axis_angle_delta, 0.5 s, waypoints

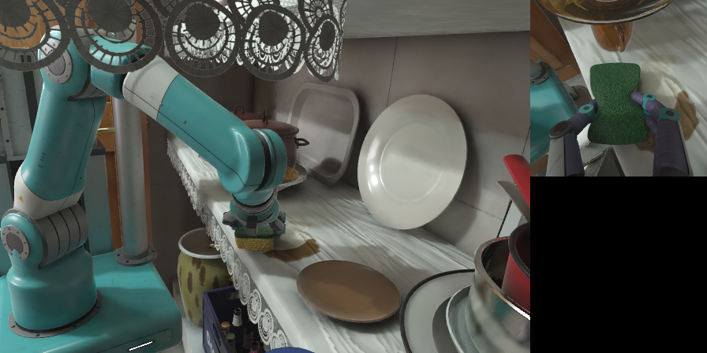R 225 311 23, -55 40 -73, 58 81 0, 38, tips 0 -30 122, 10 22 124, -10 24 124. Camera 717 7 307, -80 51 -31, 52 85 5

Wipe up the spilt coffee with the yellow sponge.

position: 5.0 1.8 -0.1; rotation: -0.09 -0.03 -1.00 3.3; gripper: 2.3; thumb: 0.0 0.5 -0.1; index: 0.0 -0.7 -0.2; middle: 0.0 -0.7 -0.1
